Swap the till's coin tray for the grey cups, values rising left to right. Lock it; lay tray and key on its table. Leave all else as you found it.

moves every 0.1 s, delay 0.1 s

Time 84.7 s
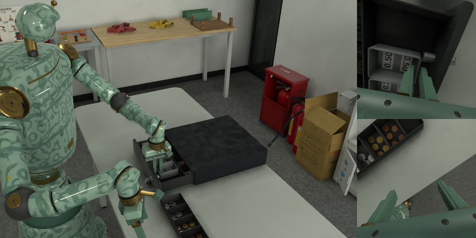C531 R476713434521598501504501400080e395673422 L481729529500600500408500461013e438681587

L500455504500500500511
L495460517499503500500
L490472532498506500500
L486487544498507500500e504500553
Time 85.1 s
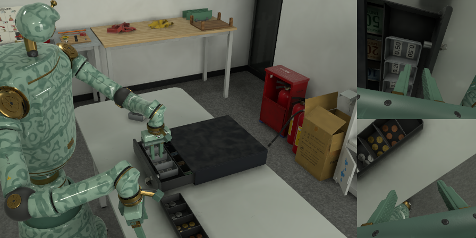C531 R476713434521598502504501400080e395673422 L480713536501600499406500465024e442678596

L484499550498508501500
L482504551498509501500
L482505551498508501500
L482506552498508501500
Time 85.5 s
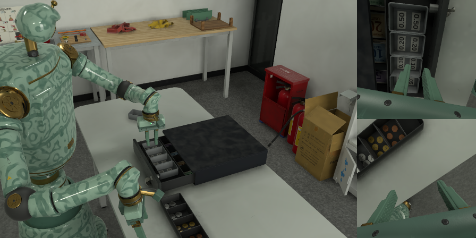C531 R476713434521598502504501400080e395673422 L473714557501600495403500476024e438681620

L482506552498509501500e473508547
L483506551498509501500e470507544
L483506551498509501500e468503542
L482505551498509501500e465500541
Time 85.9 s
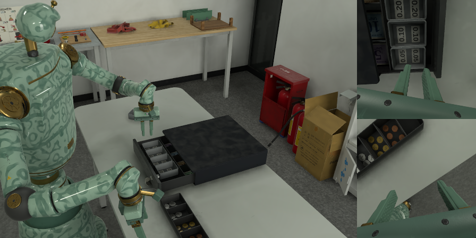C531 R476713434521598502504501400080e394673422 L466716579500600492401499489024e425683640

L482505552498508501500e463498539
L483506551498508501500e462495537
L483505551498508500500e461492534
L483505551498509500500e460490531
